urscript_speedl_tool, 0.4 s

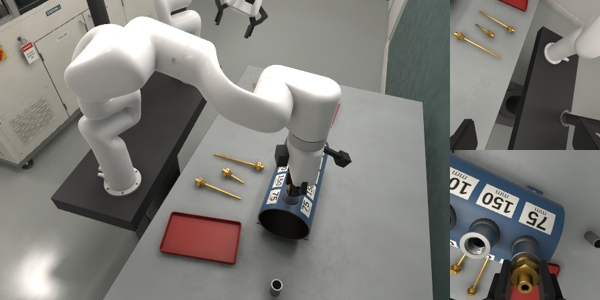R 165 603 450, 0 100 0, 5 0 -100, 26. L 24 447 914, -37 80 -47, -91 -41 3, 89. Camera 818, 0 73 68, 100 0 0

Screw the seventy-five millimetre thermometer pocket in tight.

speedl(in_tool([-0.003, 0.002, 0.000, 0.00, 0.00, 2.12]), a=5) # right
rq_move(255) # right
speedl(in_tool([0.000, 0.000, 0.000, 0.00, 0.00, 0.00]), a=5) # left
rq_move(0) # left
